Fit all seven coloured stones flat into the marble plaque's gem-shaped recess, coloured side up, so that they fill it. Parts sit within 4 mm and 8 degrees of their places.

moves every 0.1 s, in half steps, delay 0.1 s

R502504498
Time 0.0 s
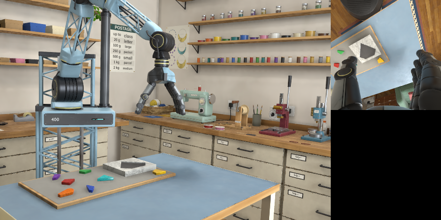C506 R494539594499600500596500529152t500408676i530590678m500590678r470590678e407412636

Ri500503499r500503499
R500504496i500513494r500513494
R500502494i500520490r500520490
Ri500528482r500528482
Ri500522485r500522485
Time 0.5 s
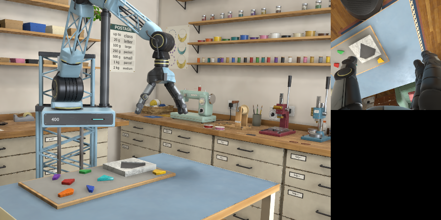C506 R494539594500600500596500529152t500408676i530605671m500590678r470605671e407412636

Ri500515489r500515489
R502504500i500507494r500507494
hold
hold
R500504494t500504500m500497500
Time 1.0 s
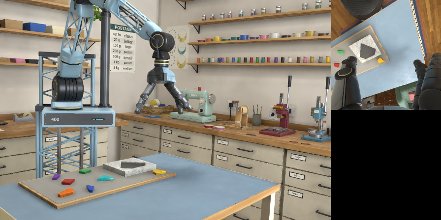C506 R494539594500600500596500529152t500407676i530621660m500590678r470621660e407412636

R495508488500502500500t500507500m500493500
R489514479500504500500t500510500m500490500
R482518469500506500500t500511500m500490500
R475520462500506500500t500510499m500490499
R471522456500508500500t500508499m500489499
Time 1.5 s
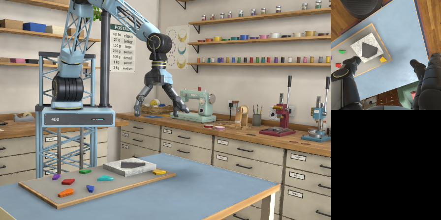C506 R491541589500600500597500525135t500419677i530620661m500578679r470620661e407413635

R469524452500508500500t500506499m500489499
R468524450500508500500t500506500m500490500
R468524450500508500500t500507500m500490500
R466524450500508500500t500508500m500489500
R467526452500508500500t500508500m500488500
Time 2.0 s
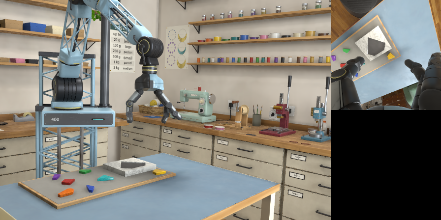C506 R482547577500600500598500518110t500429676i530620661m500562678r470620661e405415629

R469526452500510500500t500509500m500488500
R471524452498510500500t500509500m500488498
R468524450498508500500t500509500m500488493
R468524450500508500500t500509500m500488488
R468524450500508500500t500509500m500489485
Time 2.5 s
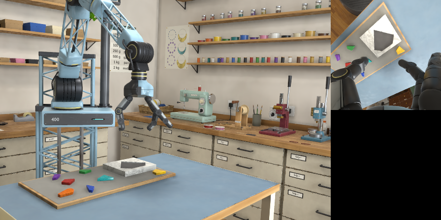C506 R473553564500600500599500510079t500440676i530620661m500543673r470620661e404417623

R468524450500508500500t500509500m500490489
R469524452500508500500t500509496m500491494
R469526452500508500500t500511491m500497498
R469526452498508500500t500511486m500497499
R469526452498510500500t500511485m500498500
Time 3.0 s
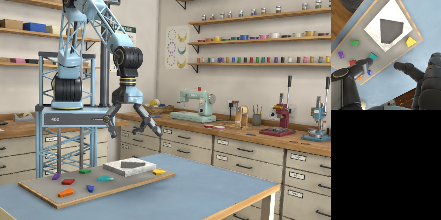C506 R464559552500600501600500503051t500455671i530620661m500530660r470620661e402421616

R468524450500510500500t500510489
R469524452500508500500t500509494
R471526452500508502500t500502503m500496499
R471524452498508502500t500503503i500501499m500486494r500501499
R471524454498508500500t500496500i500504496m500500499r500504496
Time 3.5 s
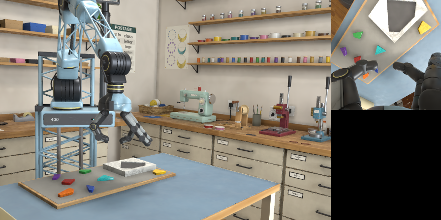C506 R455564538500600501600500494035t500467659i530620661m500526660r470620661e401425608

R471522456500508500500t500500498m500504501
R473522456500508500500t500503498m500505503
R475526458498508500500i500503497m500503502r500503497
R475524460498508502500
R475520460498508502500i500503497r500503497
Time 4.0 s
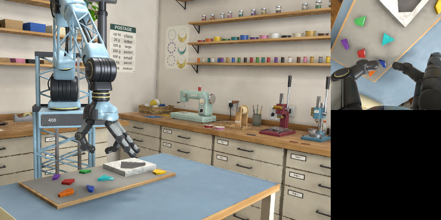C506 R445571525501600501599499486033t500469658i530619662m500526660r470619662e400430602

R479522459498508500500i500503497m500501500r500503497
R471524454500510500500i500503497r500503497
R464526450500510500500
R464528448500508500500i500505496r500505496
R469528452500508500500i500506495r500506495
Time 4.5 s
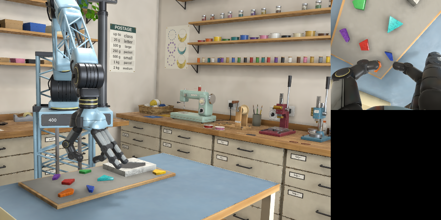C506 R437576514500600500598500478033t500471658i530615665m500527660r470615665e398435595

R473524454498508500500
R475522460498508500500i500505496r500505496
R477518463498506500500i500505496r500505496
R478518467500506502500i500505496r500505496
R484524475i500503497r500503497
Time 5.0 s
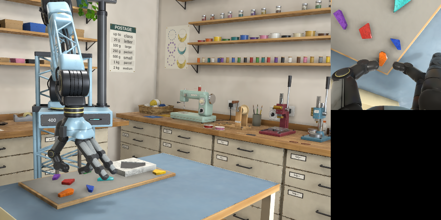C506 R429581502500600500596500472033t500471658i530622659m500527660r470622659e396442587

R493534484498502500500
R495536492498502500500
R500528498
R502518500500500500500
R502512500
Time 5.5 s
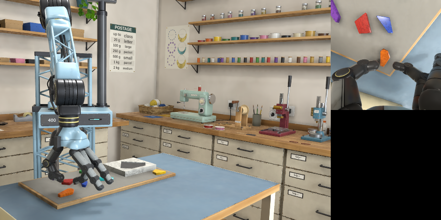C506 R427588499500600500595500470033t500471658i530624657m500527660r470624657e396447583

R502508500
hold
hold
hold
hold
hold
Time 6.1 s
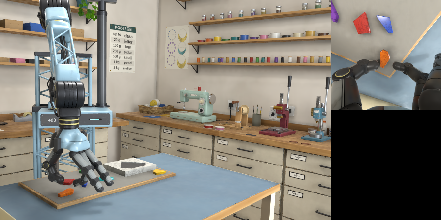C506 R427589499500600500595500470033t500471658i530624657m500527660r470624657e396448582

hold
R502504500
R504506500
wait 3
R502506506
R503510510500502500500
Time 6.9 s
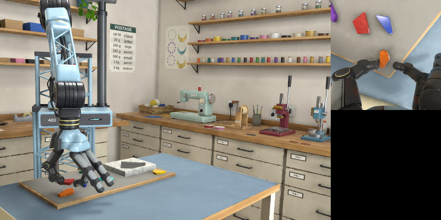C506 R427590499500600500595500470033t500471658i530624657m500527660r470624657e396448582

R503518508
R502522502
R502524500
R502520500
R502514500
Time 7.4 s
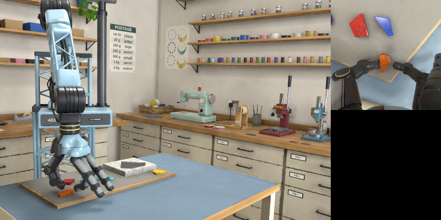C506 R427594500500600500595500469033t500471658i530624657m500527660r470624657e397449581

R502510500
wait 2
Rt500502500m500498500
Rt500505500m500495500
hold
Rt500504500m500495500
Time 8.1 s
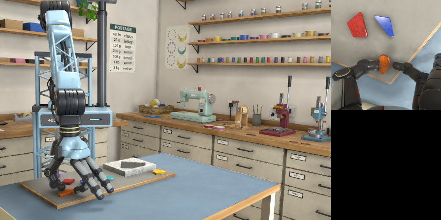C506 R427595500500600500595500469030t500472658i530624657m500526660r470624657e397450581

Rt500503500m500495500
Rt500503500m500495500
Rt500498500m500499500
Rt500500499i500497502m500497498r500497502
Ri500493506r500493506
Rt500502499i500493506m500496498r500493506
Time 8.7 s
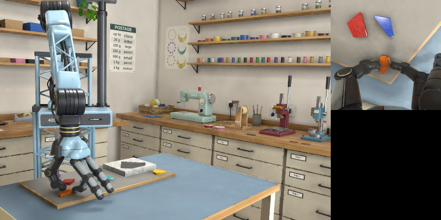C506 R427595500500600500595500469022t500475658i530624658m500521660r470624658e397450581

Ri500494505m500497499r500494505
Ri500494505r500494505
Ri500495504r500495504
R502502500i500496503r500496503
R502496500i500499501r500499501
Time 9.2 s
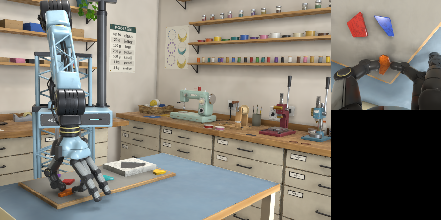C506 R427595500500600500595500469022t500475658i530614665m500520660r470614665e397450581

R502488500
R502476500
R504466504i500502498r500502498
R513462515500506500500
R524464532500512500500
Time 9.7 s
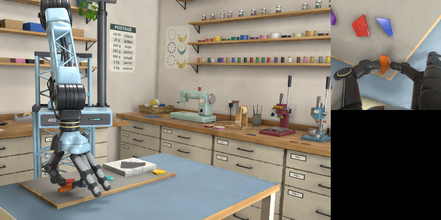C506 R427590501500600500595500469022t500475658i530614666m500520660r470614666e396447583

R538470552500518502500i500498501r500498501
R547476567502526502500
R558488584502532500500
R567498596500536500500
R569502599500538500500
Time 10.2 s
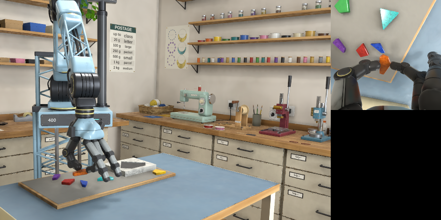C506 R437582516500600500587500451022t500475658i530613666m500520660r470613666e403437594

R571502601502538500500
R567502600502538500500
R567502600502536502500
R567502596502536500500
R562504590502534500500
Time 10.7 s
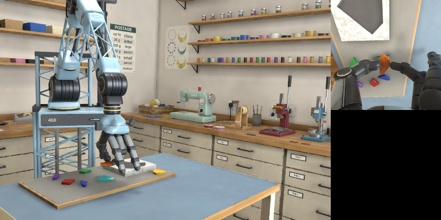C506 R455582543500600500564500423022t500475658i530613666m500520660r470613666e416429610

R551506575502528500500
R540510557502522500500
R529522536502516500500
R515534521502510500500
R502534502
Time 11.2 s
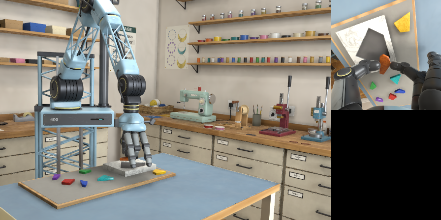C506 R468583563500600500543500410022t500475658i530613666m500520660r470613666e424427619

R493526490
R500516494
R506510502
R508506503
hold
